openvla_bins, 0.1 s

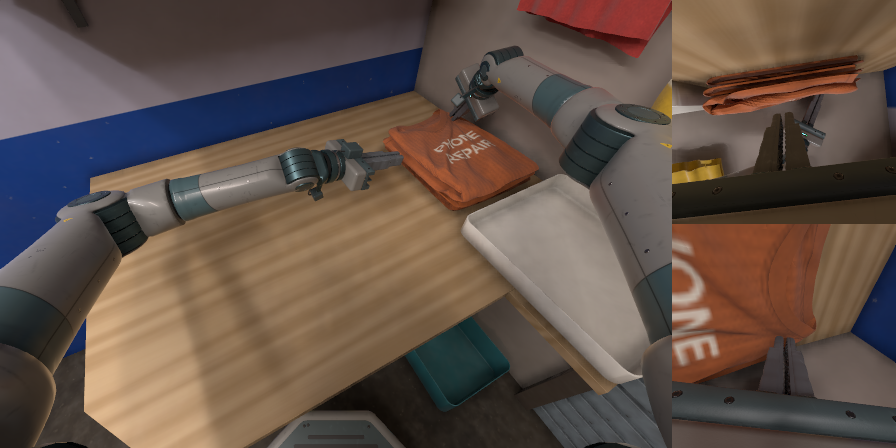R 367 -335 905, 2 4 100, -40 -91 4, 4. L 143 -158 710, 84 -20 50, -49 -67 55, 5. Base. Head 0 50. Camera 1347, 0 -64 -77

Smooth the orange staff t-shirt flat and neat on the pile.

129 126 125 127 128 127 14 128 128 129 128 128 128 15 128 128 128 128 128
